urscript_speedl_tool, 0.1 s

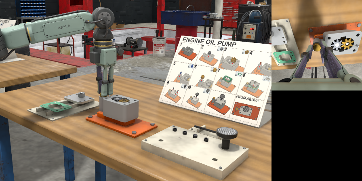R -108 313 1092, 0 100 0, 68 0 -73, 24. Base. Camera 420, 0 28 96, 100 -1 0

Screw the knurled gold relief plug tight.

speedl(in_tool([-0.003, 0.009, 0.000, 0.07, 0.02, -2.09]), a=5)
rq_move(173)
set_base([0.000, 0.000, 0.00])
